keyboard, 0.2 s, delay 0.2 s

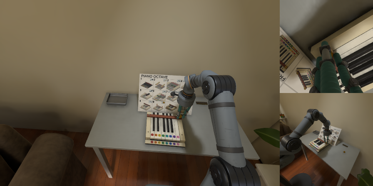R 286 719 567, 0 100 0, 9 0 -100, 31. Base. Camera 799, 0 67 75, 100 0 0

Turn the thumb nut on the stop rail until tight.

> w1 q25
